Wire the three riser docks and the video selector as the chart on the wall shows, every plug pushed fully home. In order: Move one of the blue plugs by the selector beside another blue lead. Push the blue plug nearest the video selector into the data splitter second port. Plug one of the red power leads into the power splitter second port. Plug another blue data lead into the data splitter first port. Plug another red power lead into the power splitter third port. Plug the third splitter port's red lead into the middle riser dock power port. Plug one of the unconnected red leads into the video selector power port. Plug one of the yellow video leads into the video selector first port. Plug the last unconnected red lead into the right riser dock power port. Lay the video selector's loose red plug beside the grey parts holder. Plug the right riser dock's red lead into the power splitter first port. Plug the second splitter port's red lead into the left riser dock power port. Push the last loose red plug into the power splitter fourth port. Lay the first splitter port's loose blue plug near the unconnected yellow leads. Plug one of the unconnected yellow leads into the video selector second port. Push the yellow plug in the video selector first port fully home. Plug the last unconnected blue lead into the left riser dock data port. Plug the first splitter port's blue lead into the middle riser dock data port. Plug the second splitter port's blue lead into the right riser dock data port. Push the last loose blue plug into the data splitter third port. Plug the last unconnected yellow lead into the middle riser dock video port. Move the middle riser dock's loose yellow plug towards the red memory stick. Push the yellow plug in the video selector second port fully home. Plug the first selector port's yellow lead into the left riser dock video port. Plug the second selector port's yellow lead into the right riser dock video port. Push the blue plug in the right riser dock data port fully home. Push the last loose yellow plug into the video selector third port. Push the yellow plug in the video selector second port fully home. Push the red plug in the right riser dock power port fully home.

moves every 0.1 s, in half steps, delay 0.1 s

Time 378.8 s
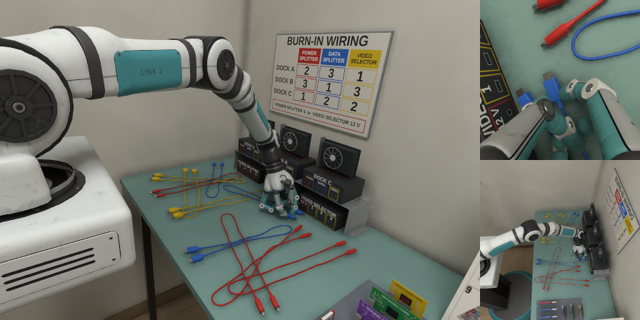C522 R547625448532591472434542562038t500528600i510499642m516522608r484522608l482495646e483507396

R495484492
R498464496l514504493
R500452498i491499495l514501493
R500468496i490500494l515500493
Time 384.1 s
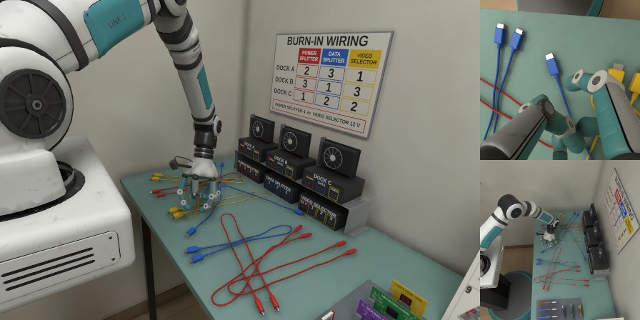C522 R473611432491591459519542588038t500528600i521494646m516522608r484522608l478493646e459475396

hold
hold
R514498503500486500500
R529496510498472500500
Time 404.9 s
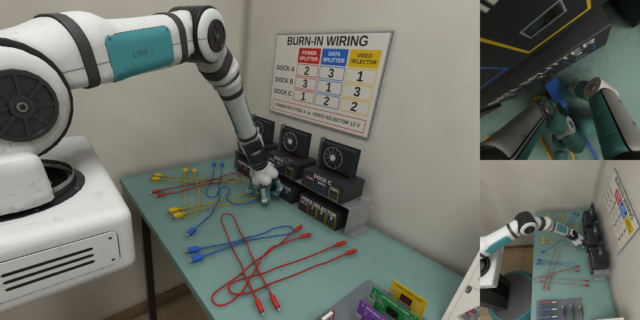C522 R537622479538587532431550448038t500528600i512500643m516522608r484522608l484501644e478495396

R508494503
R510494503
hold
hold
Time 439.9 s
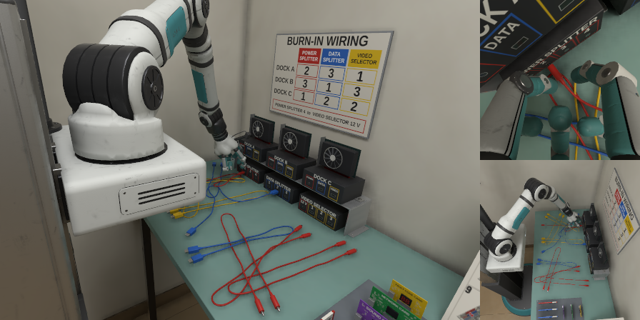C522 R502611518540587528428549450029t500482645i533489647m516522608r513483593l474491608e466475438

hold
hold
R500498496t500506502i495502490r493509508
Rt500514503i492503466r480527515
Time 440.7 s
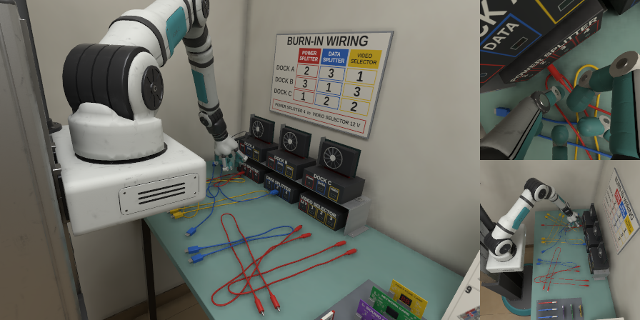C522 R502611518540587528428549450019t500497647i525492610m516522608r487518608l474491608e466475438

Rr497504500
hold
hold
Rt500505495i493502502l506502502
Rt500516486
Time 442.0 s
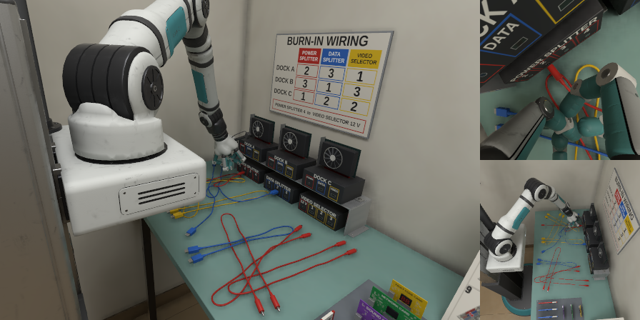C522 R502611518540587528428549450039t500528606i511497616m516522608r484522608l488497615e466475438

Ri493502500l507502500
Ri493502500l507502500
Ri493502500l507502500
Ri493501501l507501500
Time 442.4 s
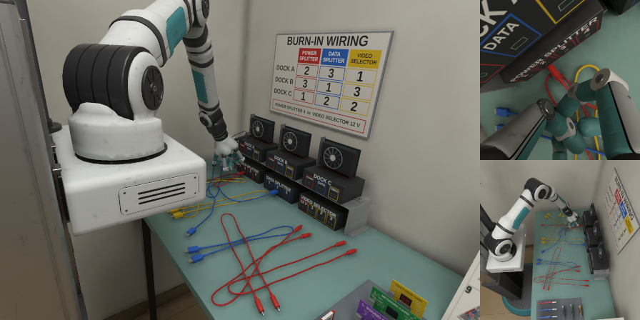C522 R502611518540587528428549450039t500528600i507499620m516522608r484522608l492499619e466475438

Ri494500501l506501501
Ri496500502l506500501
Ri497499503l505500502
Ri497499503l503500502
Ri498499503l502500503
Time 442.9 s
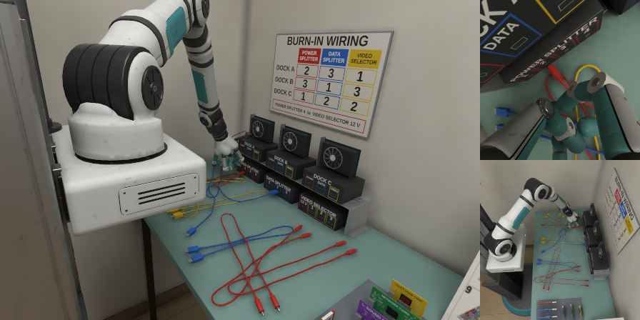C522 R502611518540587528428549450039t500528600i506499630m516522608r484522608l494499629e466475438

Ri499499504l501500503
Ri500499504l500500504
Ri501499504l500499504
Ri502499504l499499504
Ri503499504l498499504
Ri503499504l497499505
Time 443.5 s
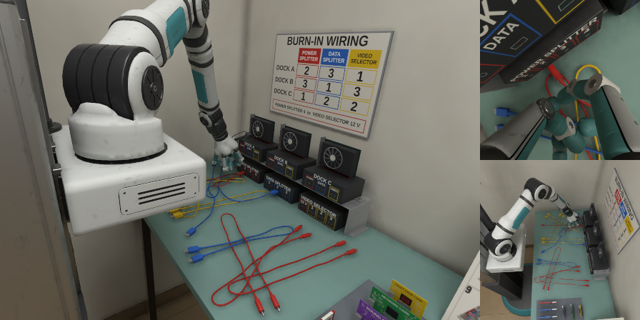C522 R502611518540587528428549450039t500528600i509497637m516522608r484522608l492497636e466475438

Ri497501502l503501502
Ri503499504l497499504
Ri505498505l495498505
Ri507498505l493498505
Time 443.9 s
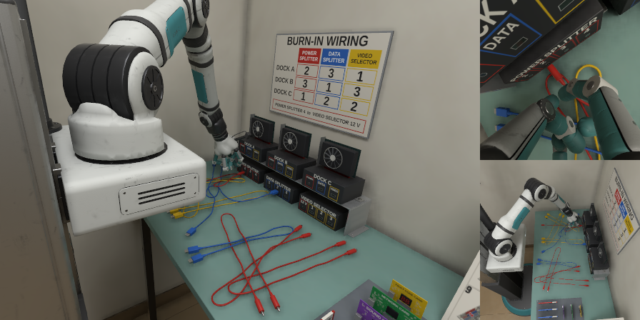C522 R502611518540587528428549450039t500528600i512496642m516522608r484522608l489496642e466475438

Ri505498504l494498505
hold
hold
hold
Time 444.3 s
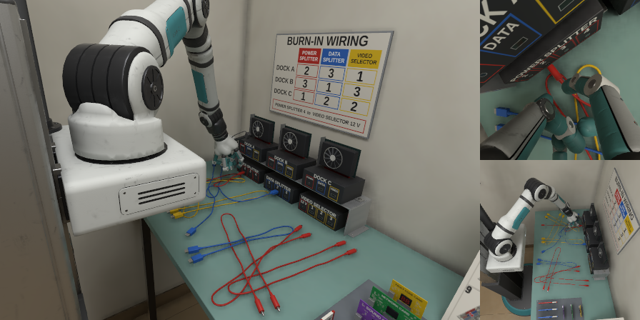C522 R502611518540587528428549450039t500528600i517495646m516522608r484522608l483495646e466475438

hold
hold
R502512500
R506526502
R508532503
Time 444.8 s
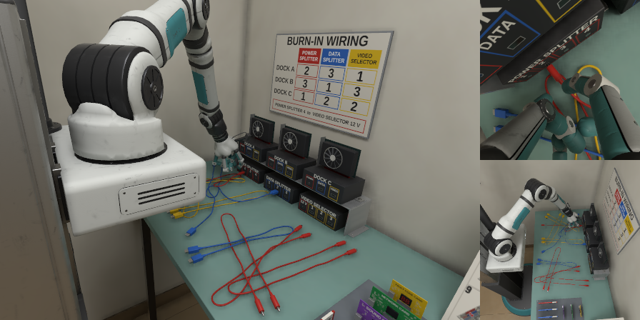C522 R503614518540587528428548450039t500528600i517495646m516522608r484522608l483494646e467478440

R508530503
R506526502
R504522500
R502514500
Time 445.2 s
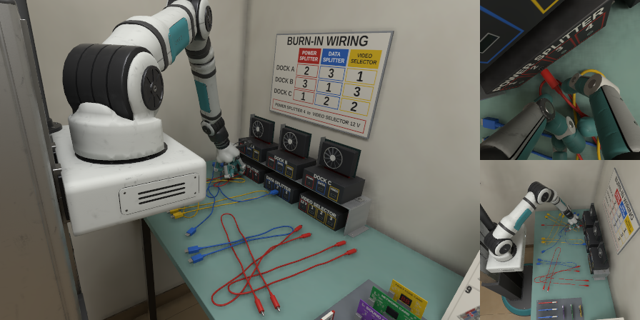C522 R504621519540587528428548450039t500528600i517495646m516522608r484522608l483494646e468484442

R502510498
R502504498
hold
hold
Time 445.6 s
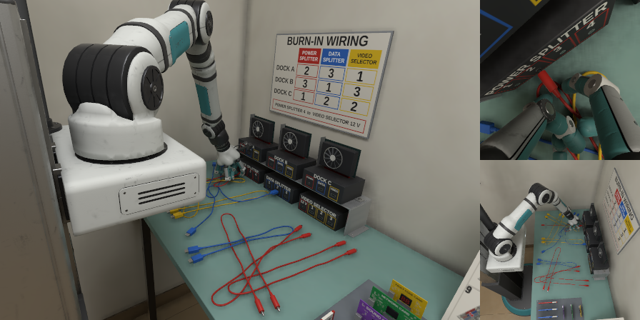C522 R505622519540587528428549450039t500528600i517495646m516522608r484522608l483494646e468485442

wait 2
Ri491503499l509503499
hold
Ri490503498l510503498
Ri493502498l507502498
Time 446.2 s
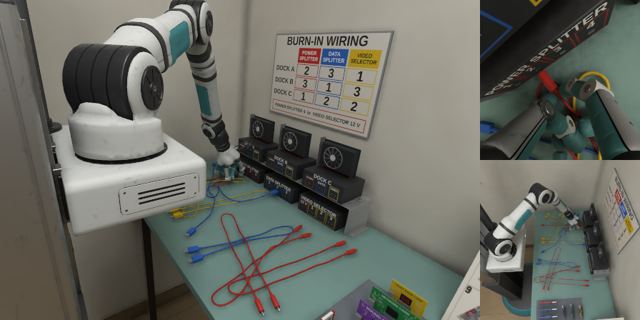C522 R505622519540587528428549450039t500528600i510497646m516522608r484522608l490497646e468485442

Ri490503496l510503496
Ri487504494l514504493
Ri486503493l516504491
Ri483503490l519504488
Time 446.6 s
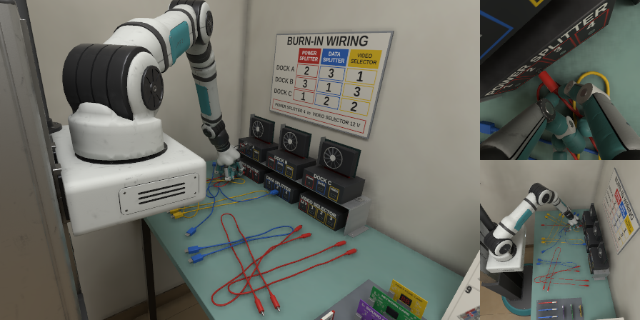C522 R505622519540587528428549450039t500528600i508499647m516522608r484522608l491499647e468485442

Ri480503487l520503487
Ri480502487l520502487
hold
hold
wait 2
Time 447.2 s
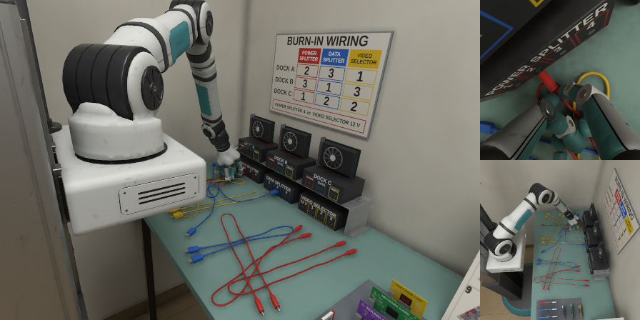C522 R505622519540587528428549450039t500528600i508498647m516522608r484522608l491498647e468485442

R498498496
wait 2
R500496502
R505494508
R507494509
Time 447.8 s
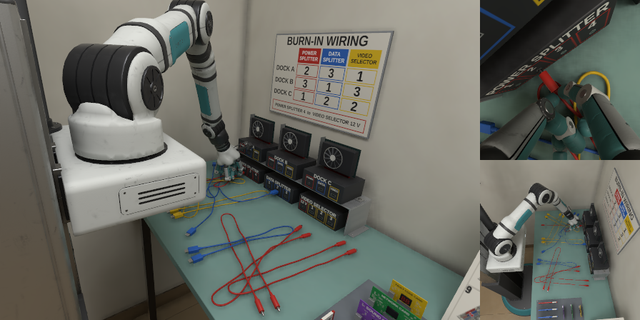C522 R505622520540587528428548450039t500528600i508500646m516522608r484522608l491500647e468485443

R509494509
R513494509
R515494509
hold
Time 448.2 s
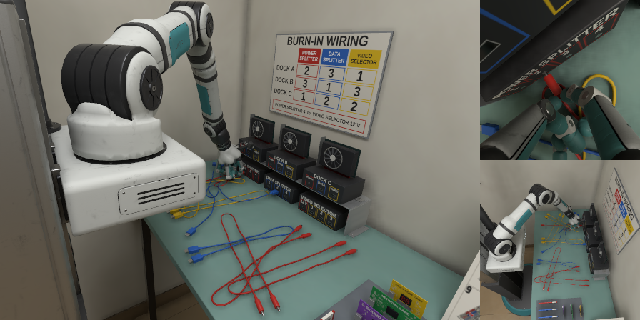C522 R506622521540588527428548450039t500528600i508505645m516522608r484522608l491505646e469486443

hold
hold
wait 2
R506492506
R506490506
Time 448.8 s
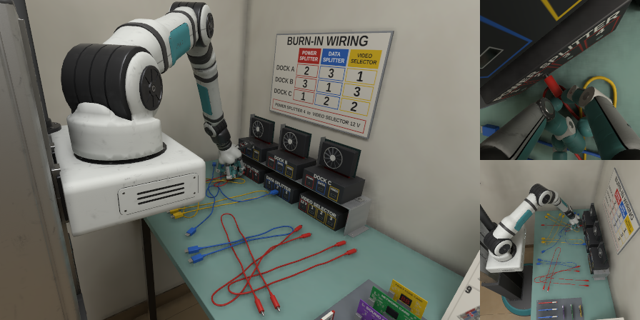C522 R506622521540588527428548450039t500528600i508505645m516522608r484522608l491505645e469486443

R508490505
R511494507
hold
hold
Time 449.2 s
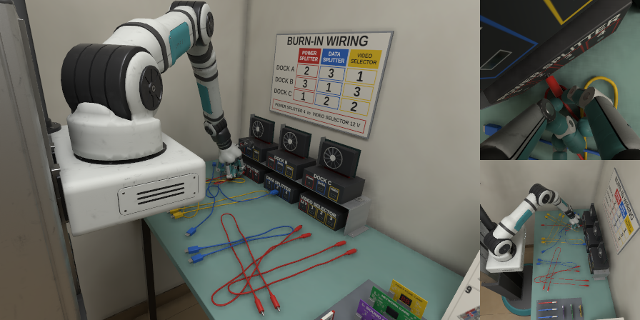C522 R506621522539588527428548450039t500528600i508507645m516522608r484522608l491506645e469486443

hold
hold
hold
R508496503
hold
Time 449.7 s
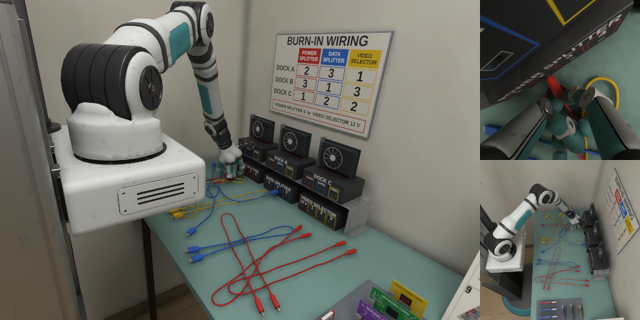C522 R506621522539588527428548450039t500528600i508507645m516522608r484522608l491506645e469486443

R510496505
R513494507
hold
R511496507
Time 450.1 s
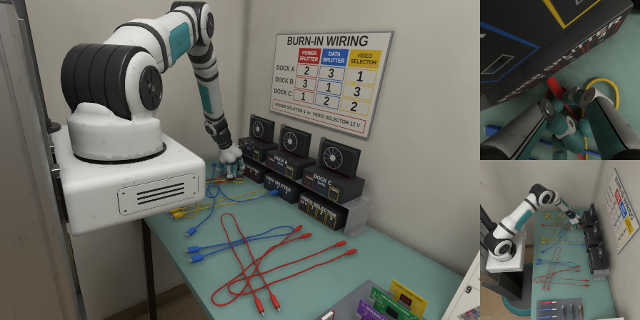C522 R507621522539588527428548450039t500528600i508507645m516522608r484522608l491507645e469486443

hold
hold
hold
hold
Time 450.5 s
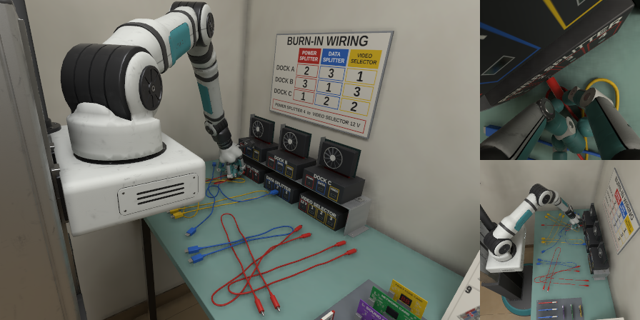C522 R507621522539588527428548450039t500528600i508508644m516522608r484522608l491508645e469486443

R508494505
hold
R511494507
R513494509
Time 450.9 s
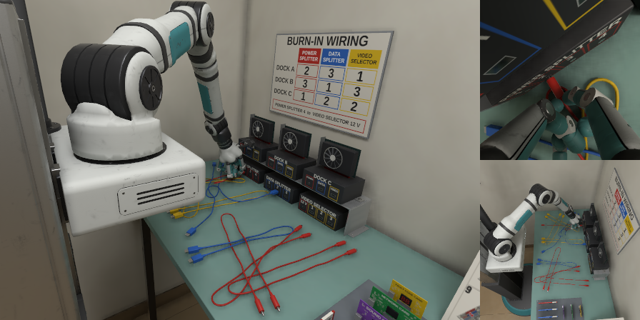C522 R507621522539588527428548450039t500528600i508508644m516522608r484522608l491508645e469486443

hold
hold
hold
hold
R510502505
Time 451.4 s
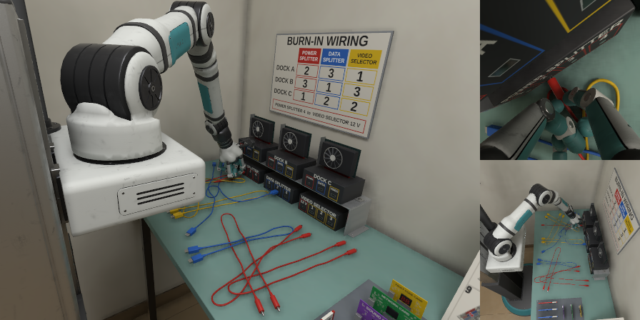C522 R507620522539588527428548450039t500528600i508508644m516522608r484522608l491508645e469486443

R510506505
R511504507
R511498509
hold
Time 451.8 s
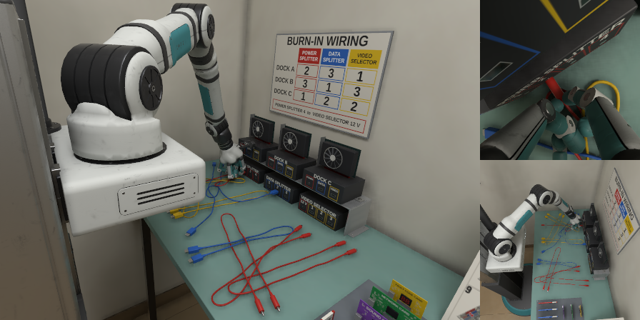C522 R507622523539588527428548450039t500528600i508508644m516522608r484522608l491508645e470487443

R510494505i495488499l506488499
Ri494486498l508487497
Ri493487497l510488496
Ri490488496l511488495
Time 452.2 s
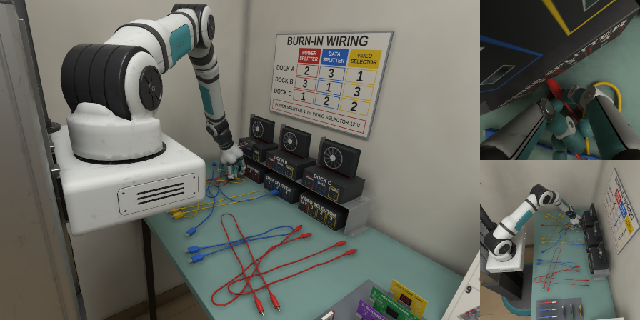C522 R508622523539588527428548450039t500528600i509505644m516522608r484522608l491506644e470487443

R508496505i488489496l513489495
Ri485490495l514490494
hold
hold
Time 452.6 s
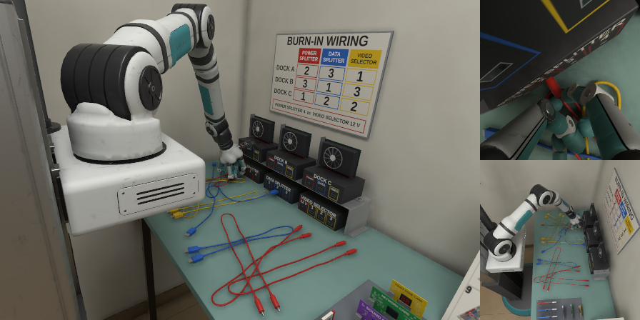C522 R507622522539588527428548450039t500528600i508504645m516522608r484522608l492504644e470487443

R500498500
R494498494
R496498496
hold
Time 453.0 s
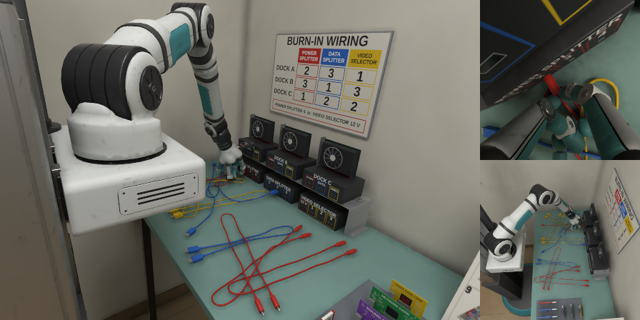C522 R506622522540588527428548450039t500528600i508499646m516522608r484522608l491499646e469486443

hold
hold
Ri509497501l491497501
hold
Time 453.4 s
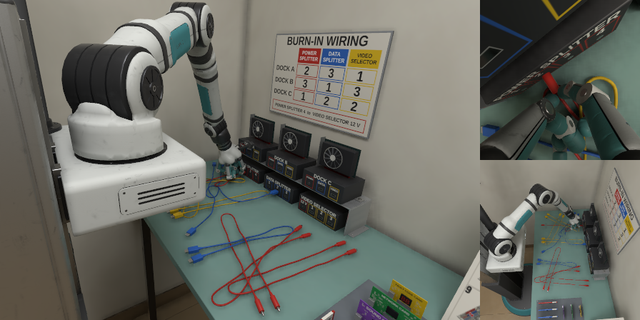C522 R506622522540588527428548450039t500528600i508498646m516522608r484522608l491498646e469486443

Ri509497501l491497500
R500498498i509497500l491497500
Ri509497500l491497499
Ri507497500l494497501
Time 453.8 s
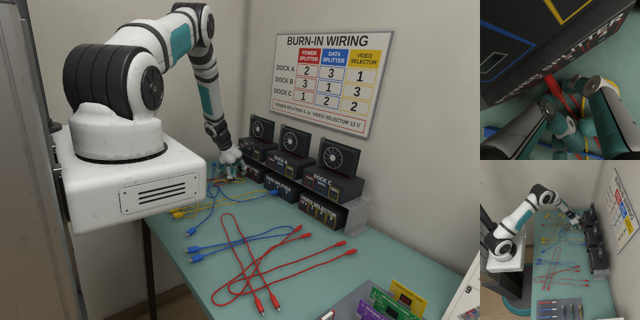C522 R506622522540587528428548450039t500528600i519495646m516522608r484522608l481495646e469487443

Ri504498500l497498501
Ri501499500
hold
Rl501500500
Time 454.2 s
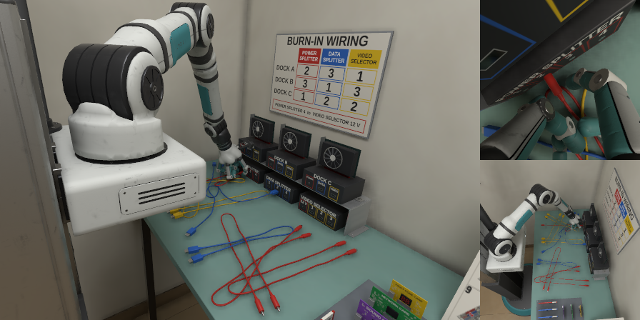C522 R506622522540587528428549450039t500528600i524492646m516522608r484522608l476493646e469486443

hold
hold
R487474489500498500500
R472448482500492500500
R459432485504478500500
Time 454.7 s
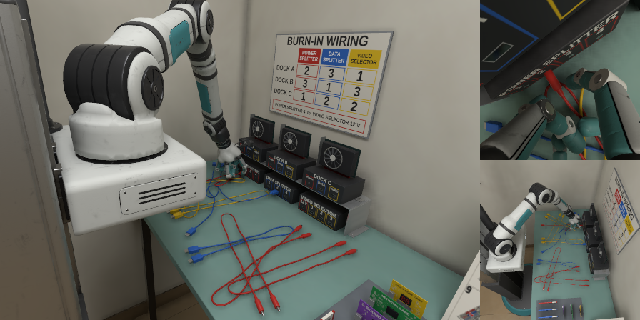C522 R503617521539587529430549448039t500528600i524492646m516522608r484522608l477493646e467481441

R454432496506464498500
R458450523508454497500
R464474549508448497500
R466492557508444499500
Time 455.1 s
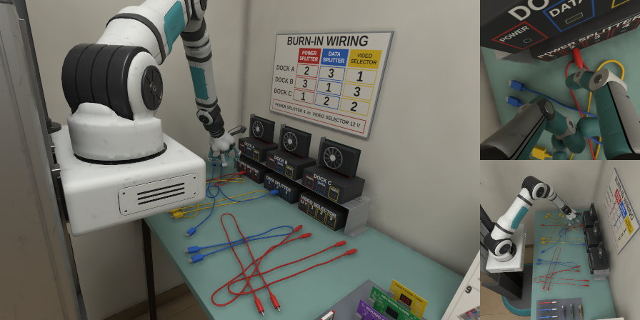C522 R494606526529585545451553431039t500528600i524492646m516522608r484522608l477493646e465472437

R464500553506444500500
R463504543504446500500
R464508533502446498500
R466512521498446498500
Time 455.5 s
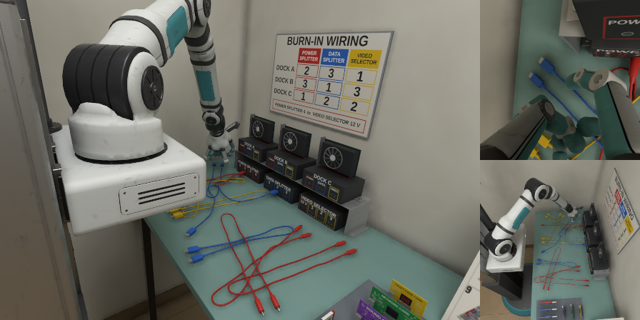C522 R485607537509583555484555418039t500528600i524492646m516522608r484522608l477493646e468476439

R469520509492446497500
R478518500492458497500
R488512495494472498500
R494504494496486500500
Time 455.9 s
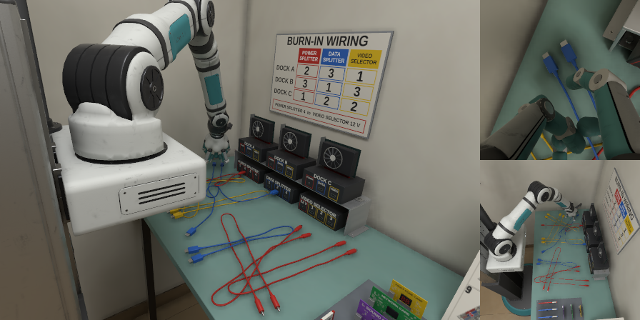C522 R480612538494586550511551414039t500528600i524492646m516522608r484522608l477493646e470481440

hold
hold
R495514516502496500500
R491530537502494500500
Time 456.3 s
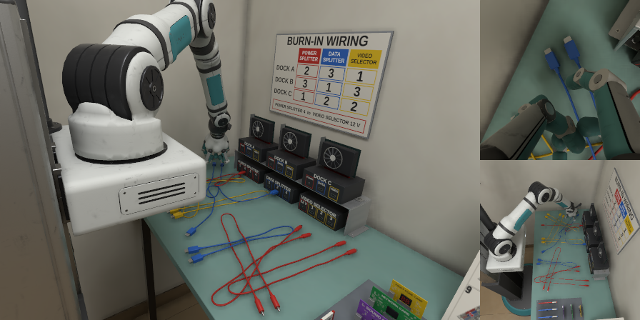C522 R479613539492586550514550415039t500528600i524492646m516522608r484522608l477493646e470483441

R490538545500494500500
R491534541500496500500
R494530523
R498524506502498500500
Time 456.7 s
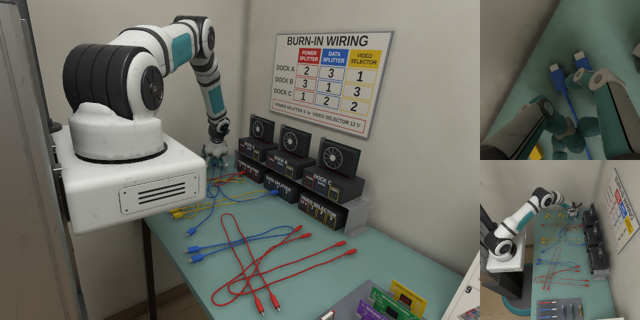C522 R477622548490587549516550415039t500528600i524492646m516522608r484522608l477493646e469496445

R500516498
R500510496
R500504496
R502500498
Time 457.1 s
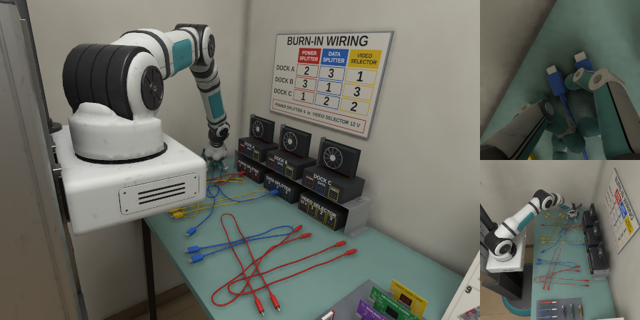C522 R477625548490586549517550415039t500528600i523492646m516522608r484522608l477493646e469498446

R508498497i500501501
R512498497i502502502
R506496498
R496496496
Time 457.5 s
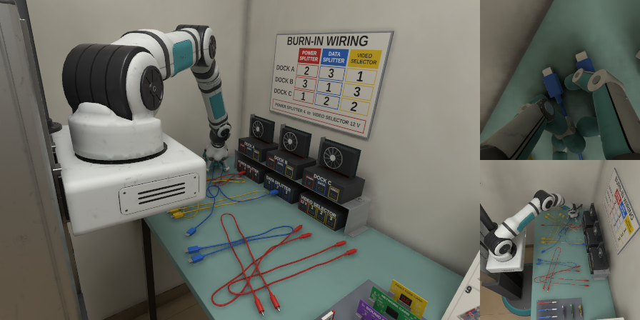C522 R479625548490586549517550415039t500528600i523493647m516522608r484522608l477493646e470498446

R494496496i503501500
Ri502500499
Ri500500497
Ri499499499
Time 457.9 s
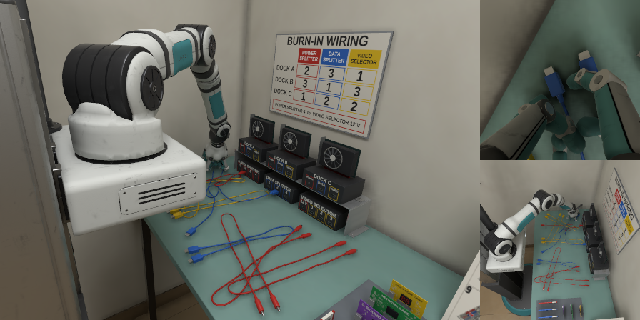C522 R478625548490586549517550415039t500528600i524493646m516522608r484522608l477493646e470498446

hold
Ri499499501
Ri491502500l509503500
Ri485505495l515505494
Ri484505493l516505493
Ri484505492l516505491
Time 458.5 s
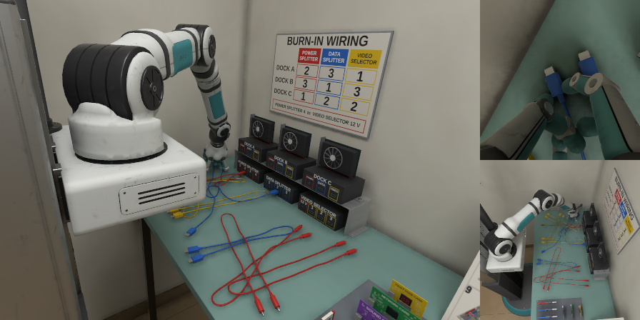C522 R478624548490586549517550415039t500528600i515496645m516522608r484522608l486497644e470498446

Ri483504490l517504489
Ri483504489l518502489
Ri483503489l517501489
hold
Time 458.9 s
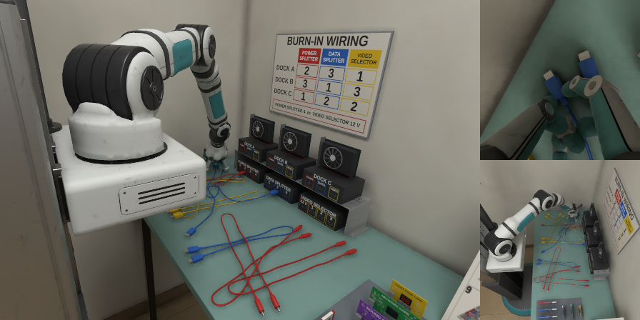C522 R478624548490586549517550415039t500528600i515498644m516522608r484522608l487499643e470498446

Rl517500490
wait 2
R500488496
R500476496
R500460496
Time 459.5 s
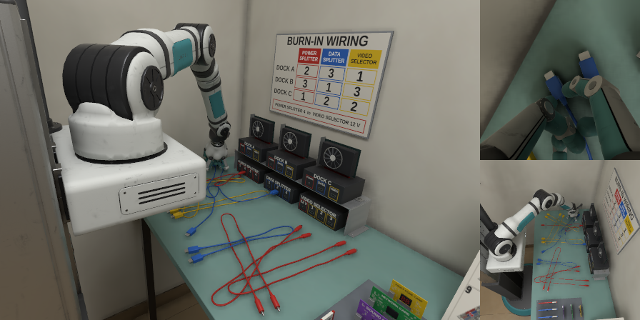C522 R478622548490586549517550415039t500528600i515498644m516522608r484522608l487499643e470496445

R500456496
R500468498
R498488496
hold
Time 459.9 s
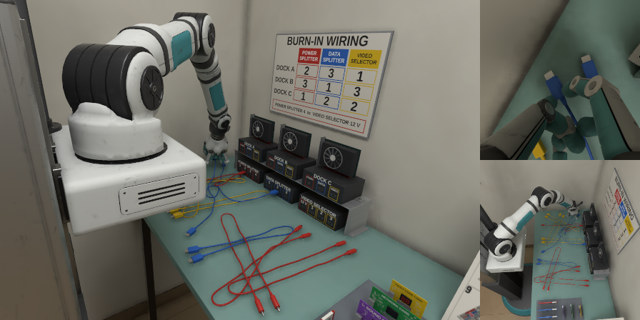C522 R478616548490586549517550415039t500528600i515498644m516522608r484522608l487499643e469492444

hold
R493484491500510500500
R484474479500522500500
R464476451502534502500
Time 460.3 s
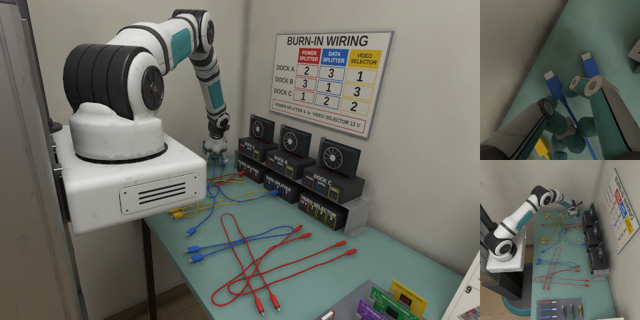C522 R477614547494586550510550414039t500528600i515498644m516522608r484522608l487499643e467487443

R445486418502544504500
R452490396502548502500
R469492384504546500500
R494494378502546498500
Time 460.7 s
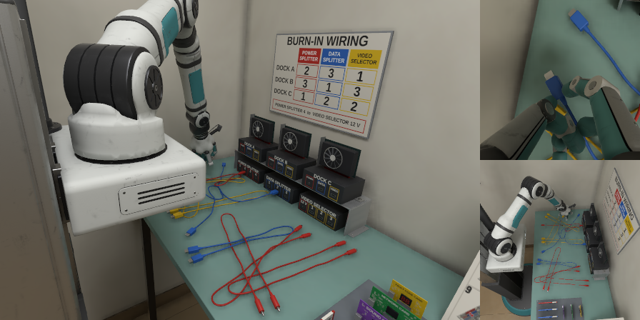C522 R467611527510585552480553417039t500528600i515498644m516522608r484522608l487499643e457472438

R518496376502548498500
R541496382500550498500
R560496391500550498500
R574498402500548498500
